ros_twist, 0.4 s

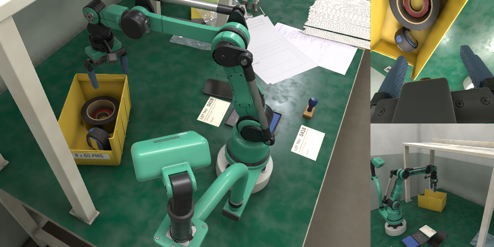R 375 33 202, 0 0 -100, -39 -92 0, 76. Camera -95 508 766, 31 -57 -76, -88 -48 0

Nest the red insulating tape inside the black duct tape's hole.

finished: true
